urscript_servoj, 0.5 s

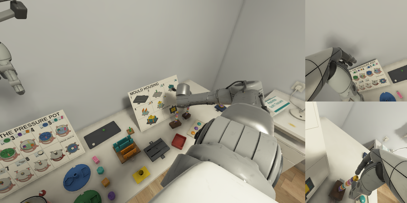R joints -7 76 -28 86 37 -75 125, 346 -807 123, -3 -6 -100, -28 -96 6, 9, tips 17 33 122, 18 70 124, 7 47 79, -11 43 71. L joints 109 33 -66 85 -105 94 -106, 594 -82 605, 0 0 -100, -100 0 0, 104, tips 9 10 133, 25 -112 135, 6 -113 135, -11 -113 131. Torso joints 898. Base. Camera 107 -70 804, 47 -59 -66, -78 -62 0
servoj([-0.1198, 1.3335, -0.4809, 1.5022, 0.6378, -1.3049, 2.1775]) # right
rq_move(232) # right
set_thumb([0.017, 0.033, 0.122]) # right
set_index([0.018, 0.070, 0.124]) # right
set_middle([0.007, 0.047, 0.079]) # right
set_ring([-0.011, 0.043, 0.071]) # right
servoj([1.8982, 0.5746, -1.1446, 1.4806, -1.8301, 1.6388, -1.8554]) # left
rq_move(0) # left
set_thumb([0.009, 0.010, 0.133]) # left
set_index([0.025, -0.112, 0.135]) # left
set_middle([0.006, -0.113, 0.135]) # left
set_ring([-0.011, -0.113, 0.131]) # left
set_torso([0.898])
set_base([0.000, 0.000, 0.0000])

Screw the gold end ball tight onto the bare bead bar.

servoj([-0.4653, 1.4520, -0.4332, 1.4096, 0.1857, -0.2327, 1.7404]) # right
set_index([0.018, 0.069, 0.124]) # right
set_middle([0.007, 0.047, 0.080]) # right
set_ring([-0.011, 0.044, 0.071]) # right
servoj([1.8980, 0.5730, -1.1455, 1.4768, -1.8314, 1.6377, -1.8577]) # left
set_base([0.000, 0.000, 0.0002])
